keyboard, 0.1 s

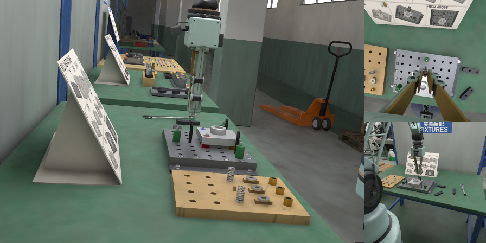R 57 215 1218, 1 100 -2, -10 2 99, 16. Camera 351, 2 22 98, 99 -10 0

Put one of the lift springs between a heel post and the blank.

> f2 s1 x4
